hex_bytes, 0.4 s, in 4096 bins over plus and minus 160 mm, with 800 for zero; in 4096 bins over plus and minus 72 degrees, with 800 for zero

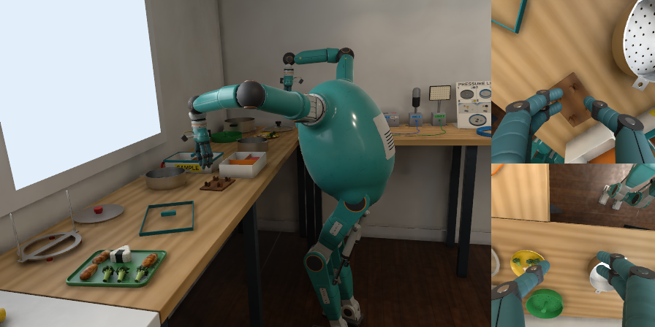R 219 263 2283, -8 100 2, -16 0 -99, 70, tips 0 -44 146, 12 43 147, -12 43 147. L -195 401 1548, 1 100 0, -50 0 87, 31, tips 0 24 145, 12 -23 147, -12 -24 146. Base. Camera 507, -2 26 97, 100 7 0

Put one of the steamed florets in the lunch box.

800800800800800800724800800800800800800800800800AC73548507FC7FE61DC00800800800800800800800800800800800800
